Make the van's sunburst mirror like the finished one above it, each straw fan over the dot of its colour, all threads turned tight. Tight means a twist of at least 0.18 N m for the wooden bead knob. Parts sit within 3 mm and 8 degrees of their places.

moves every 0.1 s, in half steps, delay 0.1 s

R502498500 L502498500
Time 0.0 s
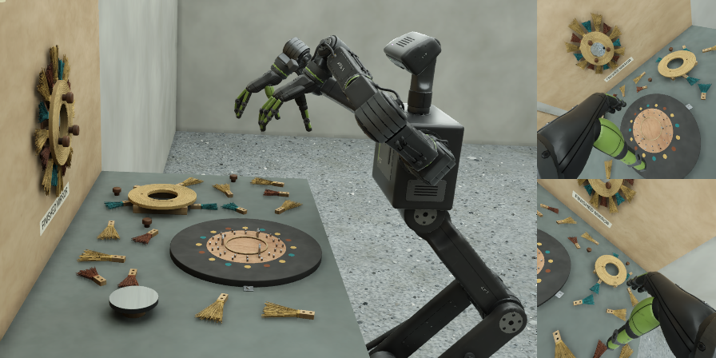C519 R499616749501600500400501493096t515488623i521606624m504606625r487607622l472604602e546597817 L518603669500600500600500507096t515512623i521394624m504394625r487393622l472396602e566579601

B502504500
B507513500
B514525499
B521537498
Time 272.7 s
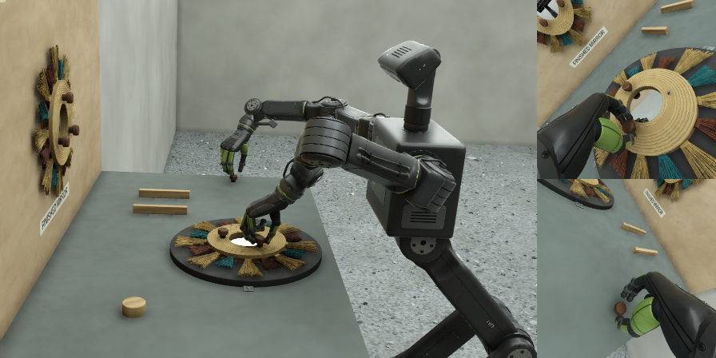C519 R482678803501600500434501425034t514522624i524571625m507571625r490541566l479539559e561620791 L506672644500600500594500465020t516469624i524434625m506435625r490460561l479460555e539587565

L504500499502582500500l500500498e528472485
L506500499502572498500e517442524
L504498499502556500500r500499498l500499498e508446535
L502498500500542502500e499490510
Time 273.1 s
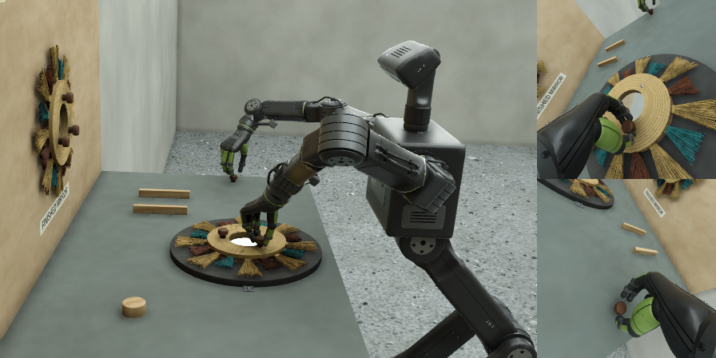C519 R482678803501600500434501425034t514522624i524571625m507571625r490541566l479539559e561619791 L506671644500600500555500417020t515469624i524435625m506434625r490460558l479460553e544578567

L502498500500534500500
L502498498500534500500t500491497i499504499m500505498r499499499l500499499
L502498498500536500500t501489497i499504499m500506498r499499499e492584455
L502498498500536500500t500491497m500505498
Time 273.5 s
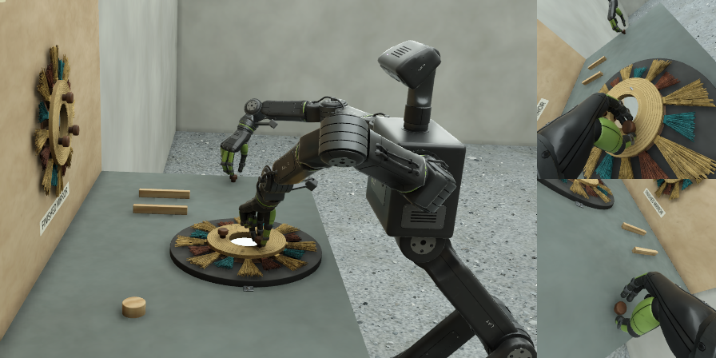C519 R482678803501600501434501425034t514522624i524571625m507571625r490541566l479539559e561620791 L506671644500600500532500405020t515470624i523435625m506435625r490458557l478459551e543590560

L502498498500546500500r500499499e487590474
L502500498500570500500e478614485
L501500496500588500500i500504499r500499499
L501498496500600500500
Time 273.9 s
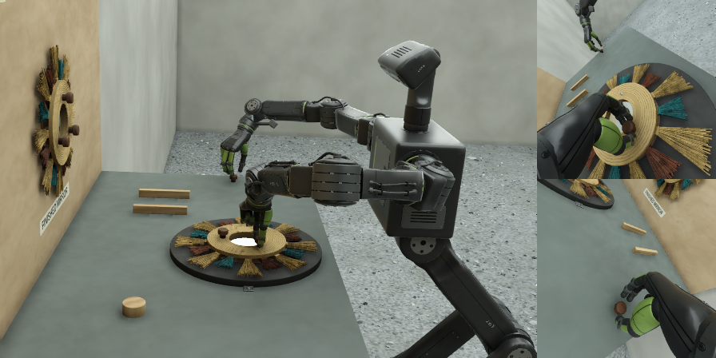C519 R482678803501600500434501425034t514522624i524571625m507571625r490541566l479539559e561620791 L506671644500600500494500400020t515470624i523435625m506435625r490458556l478458551e538610558

L500498498500608500500t500489497i500505499m500506498
L502498498500610500500
L502498498500610502500e451514586
L502500500500612502500t501487497i499506499m500507498e453498597
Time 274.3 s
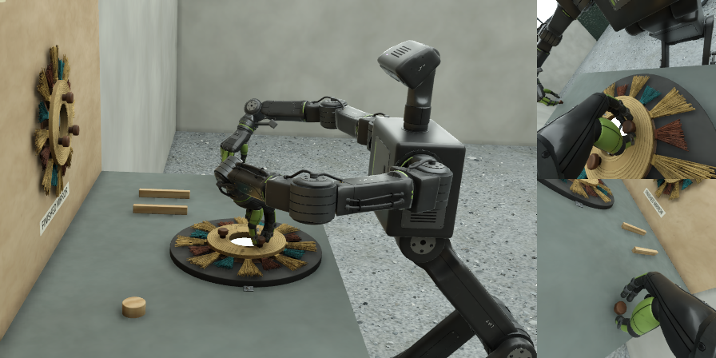C519 R482678803501600501434501425034t514522624i524571625m507571625r490541566l479539559e561619791 L505671645500600501425500434020t515470624i524435625m506435625r490457556l478458551e527617573

L502500500500612502500t501485496i499507498m500508497e461486596
L502498498498610502500m500507498
L502500498498606502500e480482578
L502500498498590502500e488470563
